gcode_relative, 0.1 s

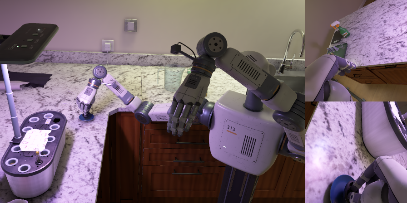R 224 -767 38, 6 -20 -98, 98 22 1, 0, tips 15 39 125, 16 55 126, 6 44 68, -10 41 61, -21 40 55. L 512 -99 412, 0 0 -100, -100 0 0, 96, tips 15 12 123, 21 -106 124, 4 -106 125, -13 -107 122, -28 -104 102. Base. Camera 1184 205 881, -75 -45 -49, -54 84 6

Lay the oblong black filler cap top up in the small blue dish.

T1 G91 G1 X0.3 Y0.1 Z-2.8
